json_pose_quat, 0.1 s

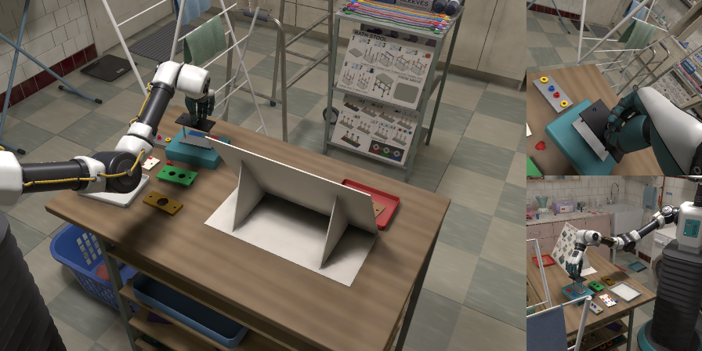R 623 -464 139, 4 7 -100, 100 9 5, 11, tips 15 34 124, 21 61 125, 4 59 125, -12 55 122, -27 57 109. Base. Camera -612 -786 993, 76 7 -65, 9 -100 -1
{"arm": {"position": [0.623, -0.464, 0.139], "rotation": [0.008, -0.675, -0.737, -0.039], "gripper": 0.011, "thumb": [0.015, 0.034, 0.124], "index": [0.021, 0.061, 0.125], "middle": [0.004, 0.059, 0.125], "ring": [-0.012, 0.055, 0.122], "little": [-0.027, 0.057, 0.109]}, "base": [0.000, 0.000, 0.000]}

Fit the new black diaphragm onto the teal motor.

{"arm": {"position": [0.624, -0.463, 0.136], "rotation": [-0.006, -0.672, -0.741, -0.011], "gripper": 0.000, "thumb": [0.015, 0.039, 0.123], "index": [0.021, 0.058, 0.125], "middle": [0.004, 0.057, 0.125]}}
